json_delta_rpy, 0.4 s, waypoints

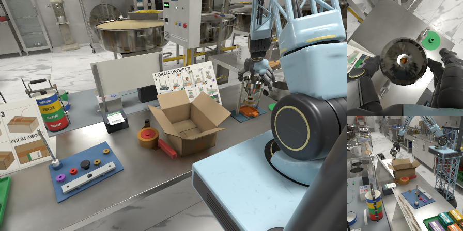R 598 -448 1021, 26 -43 -86, -84 -54 1, 111, tips 0 -71 176, 30 95 176, 0 63 178, -30 94 176. Camera -86 406 1470, 74 -37 -56, -46 -89 -3

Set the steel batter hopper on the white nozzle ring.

{"arm": {"position": {"x": -1.9, "y": 0.4, "z": -7.2}, "rotation": {"roll": 0.0, "pitch": 0.1, "yaw": -0.1}, "grip": 0.63, "thumb": {"thumb_x": 0.0, "thumb_y": 22.8, "thumb_z": 0.8}, "index": {"index_x": 0.0, "index_y": -0.3, "index_z": 0.1}, "middle": {"middle_x": 0.0, "middle_y": -32.9, "middle_z": -2.9}, "ring": {"ring_x": 0.0, "ring_y": 0.1, "ring_z": -0.1}}}
